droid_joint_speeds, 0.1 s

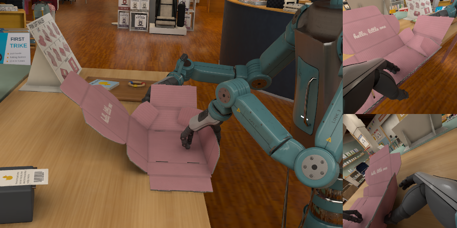R joints 30 37 -12 82 98 -61 20, 546 -216 855, -15 93 -32, 97 8 -22, 86, tips 15 -3 125, 21 97 126, 4 98 125. L joints 28 18 -34 120 34 -87 44, 414 29 815, -30 -41 -86, -94 26 21, 70, tips 10 -22 126, 21 -105 124, 4 -108 125. Torso joints 246. Base. Camera 578 1314 1310, -4 -95 -31, -100 2 6

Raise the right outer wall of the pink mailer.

[0.00, 0.00, 0.00, 0.00, 0.00, 0.00, 0.00, 0.11, 0.000, 0.000, 0.000, 0.000, 0.000, 0.000, 0.000, 0.000, 0.000, 0.00, 0.00, 0.00, 0.00, 0.00, 0.00, 0.00, 0.56, 0.034, -0.103, -0.037, 0.000, 0.000, 0.000, 0.000, 0.000, 0.000, 0.000, 0.000, 0.000, 0.00]
